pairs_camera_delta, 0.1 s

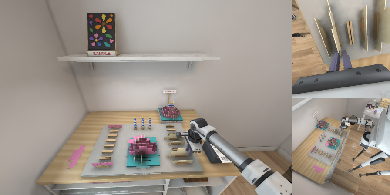R 265 335 607, -1 87 50, -4 -50 87, 12. Base. Camera 656, 0 -87 -49

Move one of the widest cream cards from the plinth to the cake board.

position x=-2 y=-21 z=-11 rotation rx=+0.0 ry=-0.2 rz=-0.1
